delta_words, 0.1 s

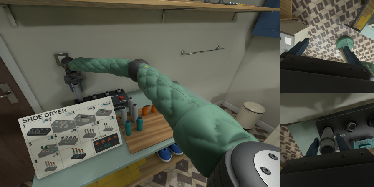R -473 476 785, -4 99 9, 90 0 44, 53. L -830 118 -110, 0 100 0, 81 0 58, 110. Base. Head -35 33. Camera 657, 0 54 84, 100 -1 0

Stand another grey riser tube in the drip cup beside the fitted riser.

R right 1 up 38 tipaway 0 L right 0 B500500500 E500500
